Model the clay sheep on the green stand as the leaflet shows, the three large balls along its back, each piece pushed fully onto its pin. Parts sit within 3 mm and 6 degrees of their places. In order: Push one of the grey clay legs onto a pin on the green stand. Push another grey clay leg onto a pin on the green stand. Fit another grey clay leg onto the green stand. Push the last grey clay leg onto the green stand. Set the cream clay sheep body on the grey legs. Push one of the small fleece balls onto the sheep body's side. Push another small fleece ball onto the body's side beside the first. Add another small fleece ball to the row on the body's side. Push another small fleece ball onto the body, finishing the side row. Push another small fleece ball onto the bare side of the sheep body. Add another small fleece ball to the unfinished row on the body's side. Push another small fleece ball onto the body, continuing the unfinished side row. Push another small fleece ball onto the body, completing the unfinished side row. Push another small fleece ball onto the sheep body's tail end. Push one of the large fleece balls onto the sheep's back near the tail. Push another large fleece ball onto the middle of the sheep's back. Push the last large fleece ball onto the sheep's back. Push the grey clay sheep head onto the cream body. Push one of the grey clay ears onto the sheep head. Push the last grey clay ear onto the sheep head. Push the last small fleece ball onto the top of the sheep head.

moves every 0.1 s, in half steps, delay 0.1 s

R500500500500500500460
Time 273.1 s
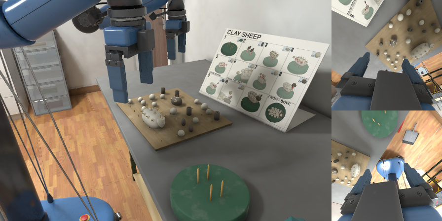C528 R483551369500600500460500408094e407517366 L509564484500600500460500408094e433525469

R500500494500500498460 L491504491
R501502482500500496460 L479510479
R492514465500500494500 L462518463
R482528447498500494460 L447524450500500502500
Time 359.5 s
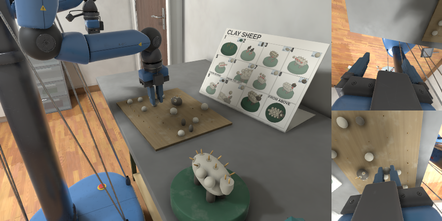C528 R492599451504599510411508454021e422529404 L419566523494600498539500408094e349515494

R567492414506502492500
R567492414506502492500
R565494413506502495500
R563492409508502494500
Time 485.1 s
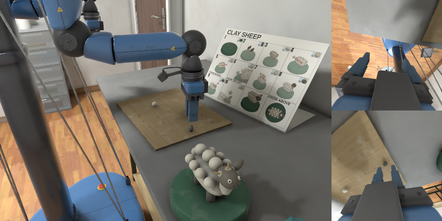C528 R518600422500600500515500401027e439531414 L419566523493600498539500408094e349515494

hold
R500500500
hold
R498502501
R498514501
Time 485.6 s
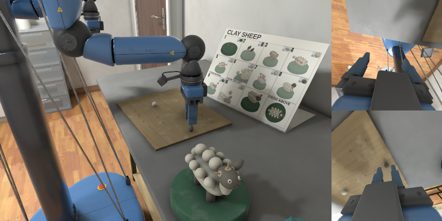C528 R518602423500600500515500401027e439531414 L419566523493600498539500408094e349515494

R500528500
R501532502
R501528502
R500520500
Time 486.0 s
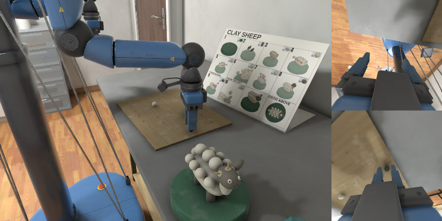C528 R518608423500600500515500401027e440531414 L419566523493600498539500408094e349515494

R500512500
R500506500
hold
hold
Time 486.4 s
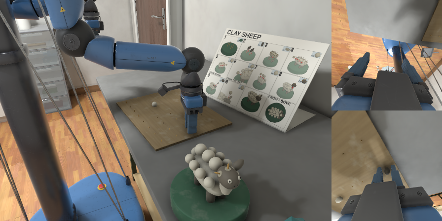C528 R518610423500600500515500401027e441531414 L419566523493600498539500408094e349515494

R500500500499500498474
hold
hold
hold
hold
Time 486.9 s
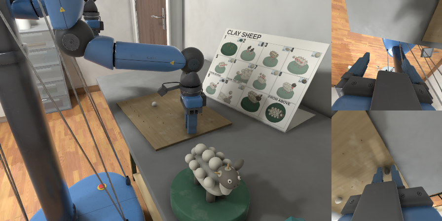C528 R518610423501600499515499401023e440531414 L419566523493600498539500408094e349515494

hold
hold
hold
R500480500
R501460494502500499500
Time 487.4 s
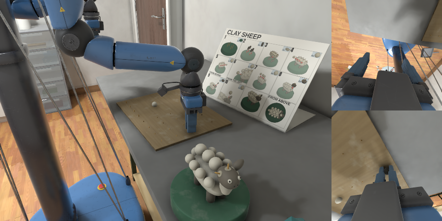C528 R518610423501600499515499401015e440531414 L419566523493600498539500408094e349515494

R504448473505502493500
R508444450507502486500
R513446427509502480500
R514450413511504475500
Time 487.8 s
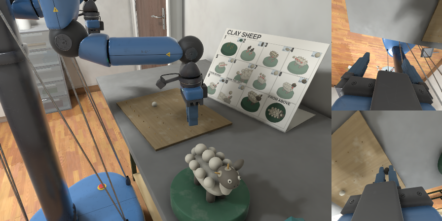C528 R519598415508600504514503401015e434531414 L419567523493600498539500408094e349515494

R516452406512504474500
R516454406512504474500
R515454408511504473500
R510452409510506471500
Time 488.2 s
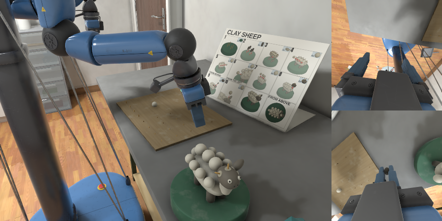C528 R522587395528595514513510401015e432531417 L419566523494600498539500408094e349515494

R503450409510506471500
R495450409510506468500
R487456409510506465500
R483466410510506465500
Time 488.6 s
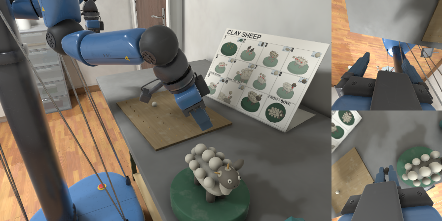C528 R522576375551584520512516402015e435531418 L419566523493600498539500408094e349515494

R479482408509508467500
R478494404509508467500
R479504406510508468500
R483510410509508470500
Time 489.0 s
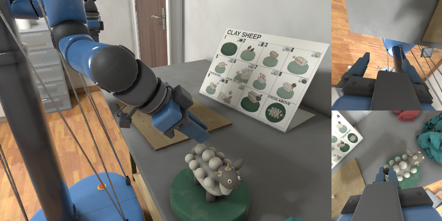C528 R518573354572566522511520403015e440531410 L419567523494600498539500408094e349515494

R489512424507506474500
R496512439506504479500
R505512459504504486500
R513514479504502492500
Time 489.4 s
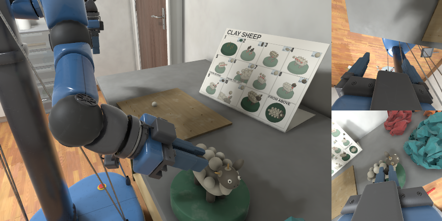C528 R516575338584550523512524404015e443530399 L419566523494600498539500408094e349515493

R512510493
hold
hold
hold
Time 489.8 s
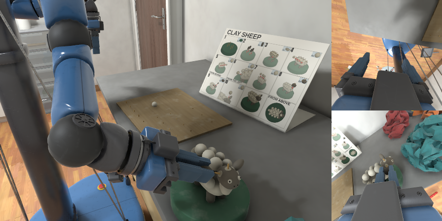C528 R518577336585548523512525404015e444529397 L419566523493600498539500408094e349515494

hold
R504504502499502498500
R511508504
R514508504
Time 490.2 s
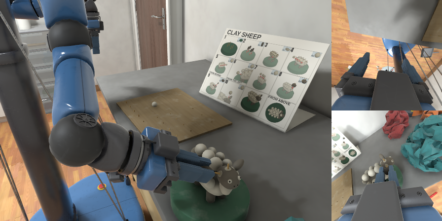C528 R519578337585547522511524404015e444529397 L419566523493600498539500408094e349515494

R514506504
R513506503
R511506501
R510504502
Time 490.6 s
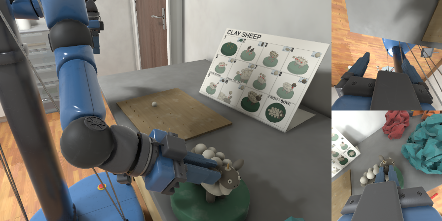C528 R522580337585547522511524404015e445529397 L419566523493600498539500408094e349515494

R507502502
R504502502
hold
hold
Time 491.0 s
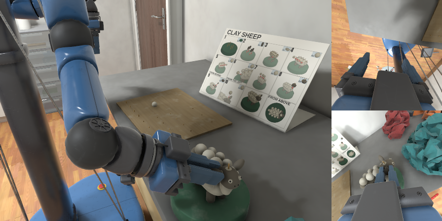C528 R523580338585547522511524404015e445529396 L419566523493600498539500408094e349515494

R500500500500500500510
R500500500500500500507
hold
hold
hold
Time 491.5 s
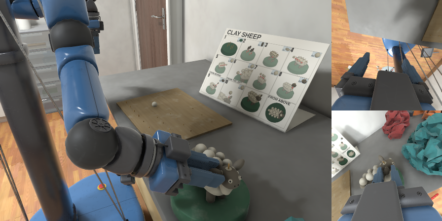C528 R523580338585547522511524404022e445529396 L419566523493600498539500408094e349515494

hold
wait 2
R483490496500500500510
R468480495500500503500
R460472515496498508500
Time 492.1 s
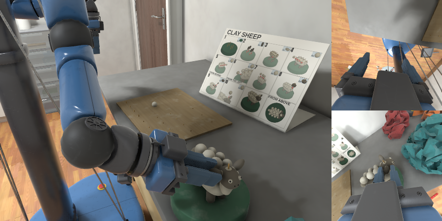C528 R519578337585548522511524404022e444529398 L419566523493600498539500408094e349515494

R462468539494492515500
R485474570493488524500
R509486593493486529500
R523492603491486530500
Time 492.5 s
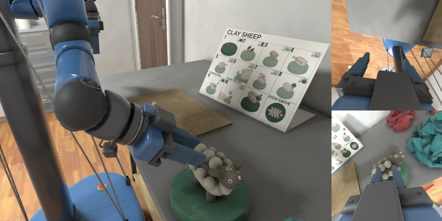C528 R515573351574562525514521403032e440531410 L418566523494600498539500408094e349515494

R526496603490484529500
R526504601490484529500
R526510598490484529500
R525516599492484528500
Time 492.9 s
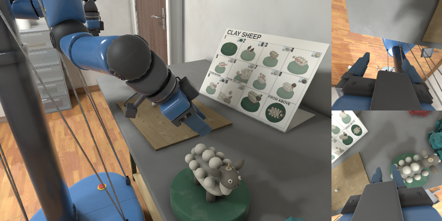C528 R521574374555580526521517404032e436531417 L419567523493600498539500408094e349515494

R522522599492486528500
R516526601492486525500
R511526602489486522500
R503524601490486519500
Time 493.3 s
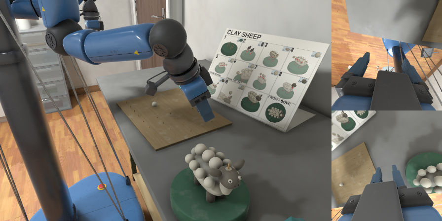C528 R525579396535590524528514405032e433531417 L419566523493600498539500408094e349515494

R495522600491486518500
R483522599491488515500
R475524598490488510500
R462522596492488506500
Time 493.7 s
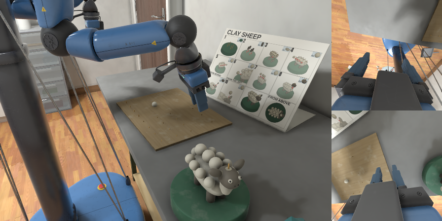C528 R522584418523596519535510407032e429531415 L419566523493600498539500408094e349515494

R454520592494486505500
R446522589494486505500
R441522585494486502500
R438520585496486501500
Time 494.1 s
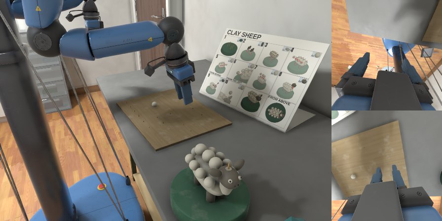C528 R510589437518597514544505411032e422530410 L419567523493600498539500408094e349515494

R438520585497486503500
R438520585497486503500
R439520584496484501500
R442522581497484503500
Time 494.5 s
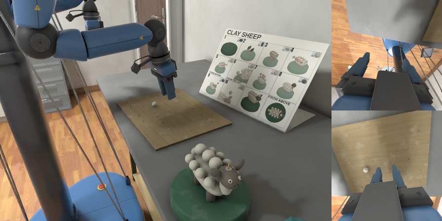C528 R497593456516598512554501416032e423529403 L419566523493600498539500408094e349515494

R447522577497486503500
R455526565497488503500
R465530552498490504500
R479532531500494503500
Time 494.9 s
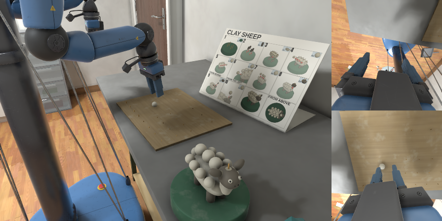C528 R487599470514598510561499421032e429530403 L419566523493600498539500408094e349515494

R492530512
R497518503
hold
hold
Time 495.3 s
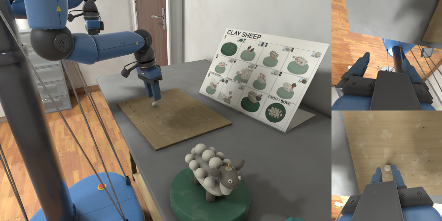C528 R486603472514598510562500422032e430530403 L419566523493600498539500408094e349515494

R502514499
R502526499500498500500
R500528500
R499526498
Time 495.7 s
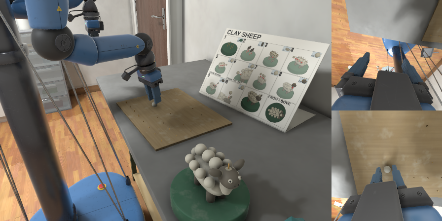C528 R486607472514599511563500422032e431530404 L419566523493600498539500408094e349515494

R499520498
R500512500
R500506500
hold
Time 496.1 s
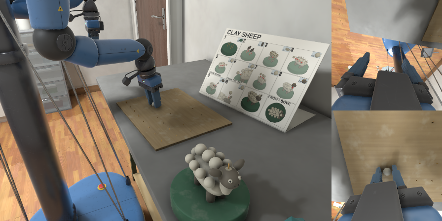C528 R486611472514599511563500422032e431530405 L419566523493600498539500408094e349515494

hold
R500500500500500500469
hold
hold
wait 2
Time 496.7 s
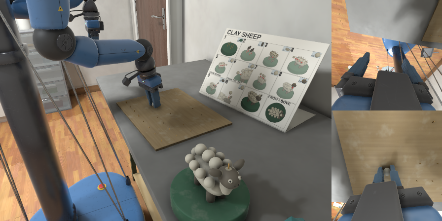C528 R486611472514599511563500422021e431530405 L419566523493600498539500408094e349515494

hold
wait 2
R502480499
R503460495
R511454473
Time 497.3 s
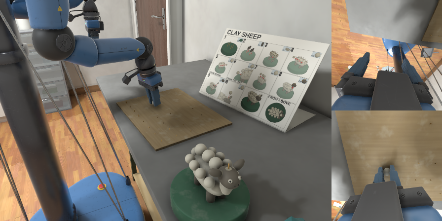C528 R486606471514598511563500422021e430530404 L419566523493600498539500408094e349515494

R522454448498502501500
R534460428
R541468414497502503500
R544472409
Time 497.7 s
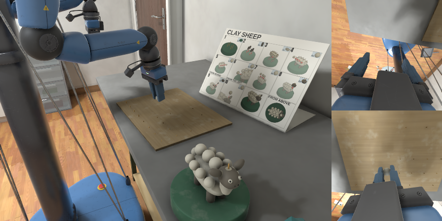C528 R493597456512599510562501421021e423529402 L419566523494600498539500408094e349515494

R543474408496502501500
R543474408496504501500
R544474409496504501500
R545476406496502501500
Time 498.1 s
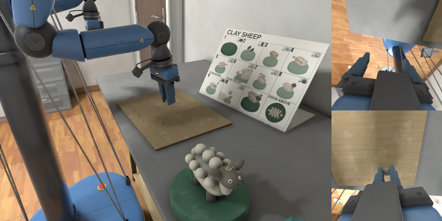C528 R503591436511599509560500420021e420529408 L419566523494600498539500408094e349515494

R545476406497502503500
R542474406497502503500
R539474403496502501500
R534476402
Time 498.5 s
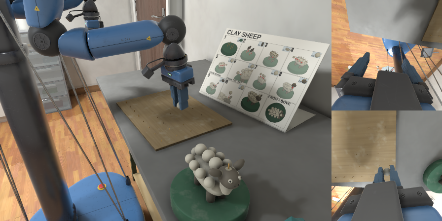C528 R512586416510599507559500419021e426530415 L419566523493600498539500408094e349515494

R527476400497502500500
R524476400497504497500
R524474400
R521474400499502498500
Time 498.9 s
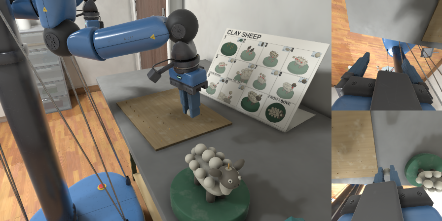C528 R517580394512599507558499418021e435531415 L419566523494600498539500408094e349515494

R523476398499502498500
R523476398497502497500
R523476398
R523476398499502498500
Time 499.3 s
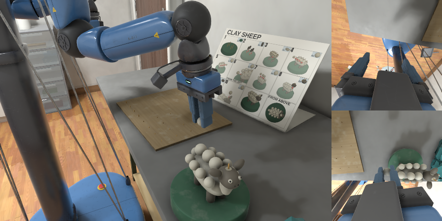C528 R522575372514599506557497418021e446531409 L419566523493600498539500408094e349515494

R521476400499502498500
R519478404497502497500
R519480409
R516488422499502498500
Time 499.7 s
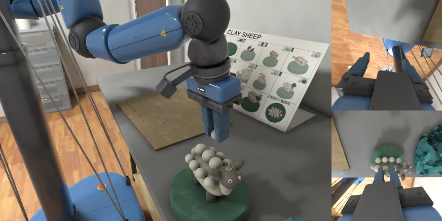C528 R526570350515599506556496417021e457528398 L419566523494600498539500408094e349515494

R515496436499502498500
R511508457
R505516475
R501512489
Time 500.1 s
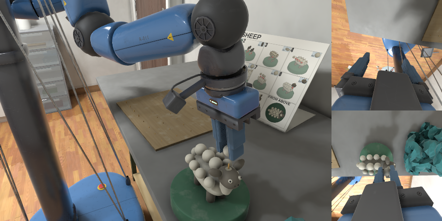C528 R528572340516599505555496417021e462525392 L419566523493600498539500408094e349515494

hold
hold
hold
hold
R500506500
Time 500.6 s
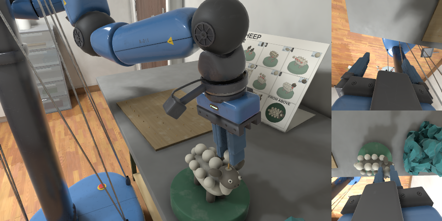C528 R528572340516599505555495417021e462525392 L419566523493600498539500408094e349515494

R498512501
R498516501499500498500
R500516500
R500514500
